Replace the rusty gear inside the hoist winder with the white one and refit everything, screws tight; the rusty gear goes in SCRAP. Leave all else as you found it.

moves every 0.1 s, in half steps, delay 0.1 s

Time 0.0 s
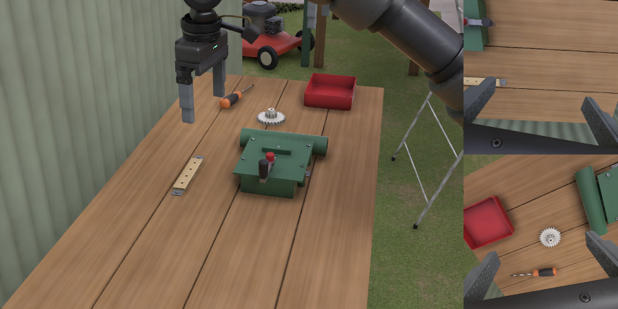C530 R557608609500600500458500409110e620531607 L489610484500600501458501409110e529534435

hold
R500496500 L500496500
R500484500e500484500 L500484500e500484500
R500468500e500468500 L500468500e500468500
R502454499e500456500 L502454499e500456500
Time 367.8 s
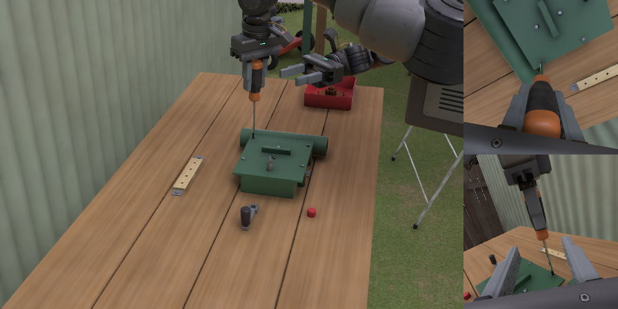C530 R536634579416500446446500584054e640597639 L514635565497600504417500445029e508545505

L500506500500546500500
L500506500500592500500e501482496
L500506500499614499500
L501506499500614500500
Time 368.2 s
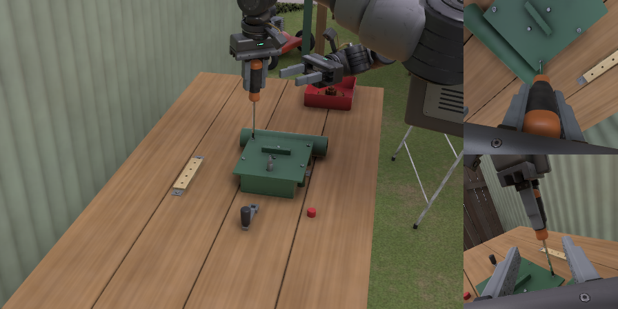C530 R536634579416500446446500584054e640597639 L514635565498600505403500474029e508543505

L503506500500616500500e513476504
L503506500499616499500
L503506500499616499500
L501506499500616500500
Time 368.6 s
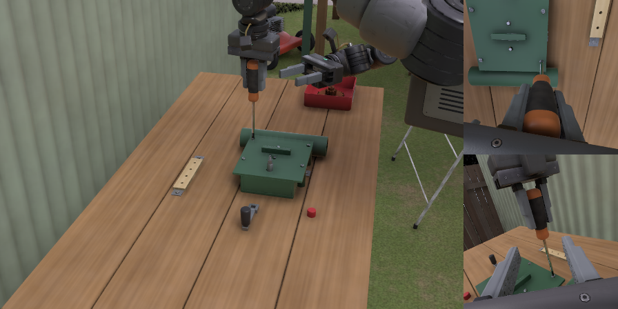C530 R535634579416500446446500584054e640597639 L514635565503600504416500554029e510538505

L501506499500616500500e510498510
L501506499500618500500e504512510
L501506499499618499500e503514508
L500506497499616499500e504514510
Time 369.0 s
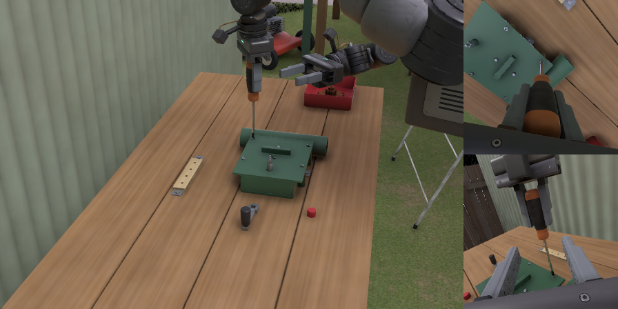C530 R536634579416500446446500584054e640597639 L515635565504600501484500599029e513537507

L500506497499616499500e507508510
L500504497500614497500e507508510
L500504497499614499500e506506506
L500504497499614499500e507504507
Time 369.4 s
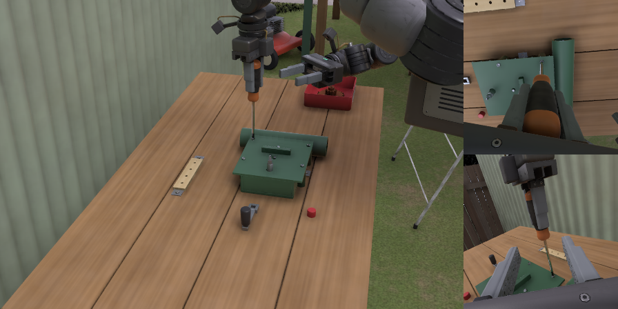C530 R536634579416500446446500584054e640597639 L514635565504600497562500578029e514538509

L499504499499616499500e507502507
L499504499499616499500e503506506
L499504499499616499500e501502501
L499504499499614499500e501500501
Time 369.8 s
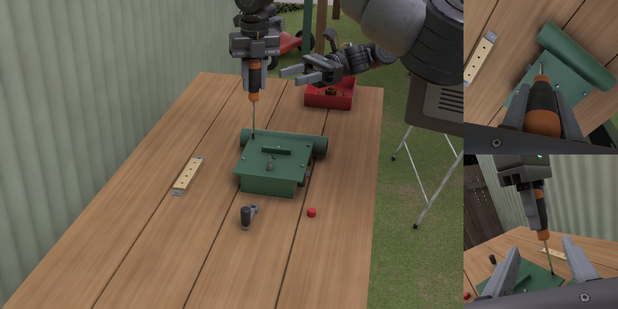C530 R536634579416500446446500584054e640597639 L514635565500600495599501517029e516538511

L499504499499614499500e499500499
L499504499499614499500e494504497
L500504500499614499500e493504496
L500504500499614499500
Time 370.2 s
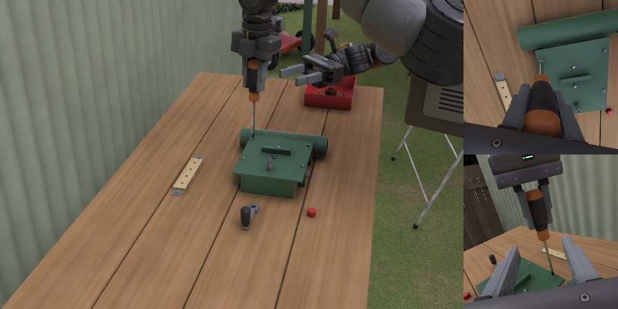C530 R536634579416500446446500584054e640597639 L514635565496600496578501438029e516538510

L500504500499616499500
L500504500499608499500
L500498500499556499500
L500492500499496499500
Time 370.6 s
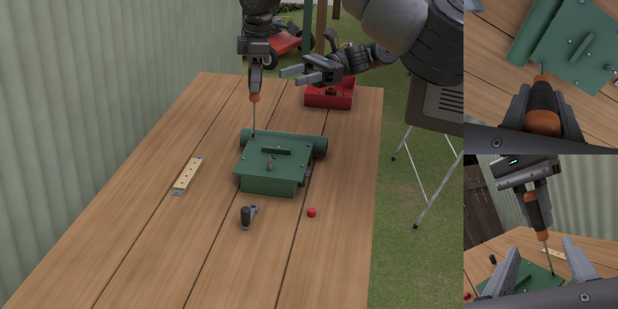C530 R536634579416500446446500584054e640597639 L514635565494600501499501400029e516534509

L499490499500440500500
L500492497500404500500
L500496497500390500500
L501500499500388500500
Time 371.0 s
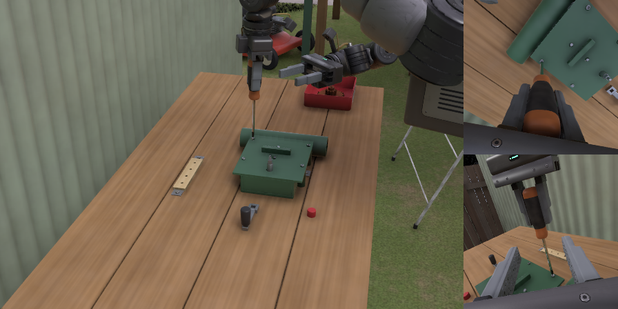C530 R535634579416500446446500584054e640597639 L514634565495600499531500405029e516536509

L501500499500388500500
L501500499500386500500
L501500499501386501500
L501500499501388501500e494512500
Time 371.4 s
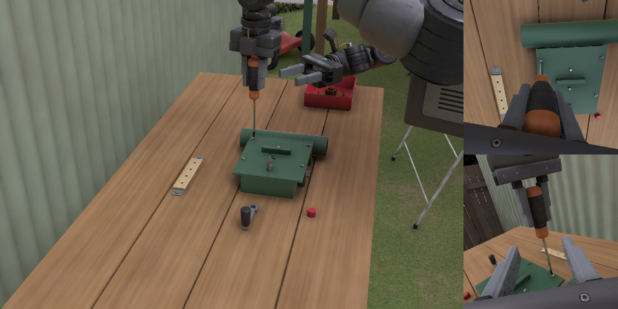C530 R535634579416500446446500584054e640597639 L514634565498600495591499458029e513542510

L501500499500388500500e499500499
L503498500500386500500e496502496
L501498501500386500500e493506496
L501498501500386500500e489506492
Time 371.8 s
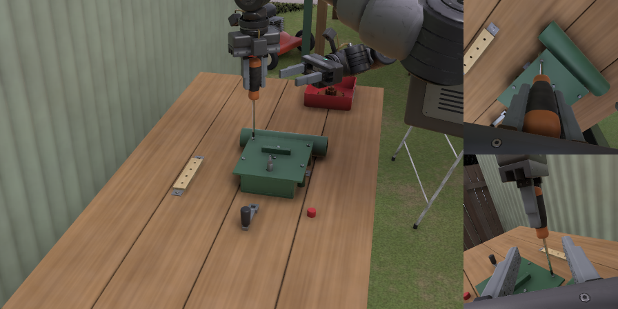C530 R535634579416500446446500584054e640597639 L514634565502600495592500539029e512544509

L503500500501386501500e487506490
L501500499501384501500e487500487
L500500500500384500500
L501498501500386500500e489502489
